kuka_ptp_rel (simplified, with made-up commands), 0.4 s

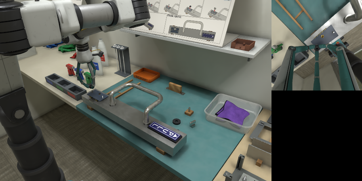R joints 87 12 -111 115 77 -72 -92, 406 97 119, 0 0 -100, -95 -31 0, 15, tips 0 -14 199, 13 7 199, -12 7 199. Torso joints 452. Base. Camera -146 -763 672, 61 59 -52, 66 -75 -8

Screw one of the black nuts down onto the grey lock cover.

PTP_REL {A1 -0.17, A2 -0.04, A3 -0.10, A4 -0.35, A5 -0.11, A6 0.12, A7 -0.24}
GRIP(0.4)
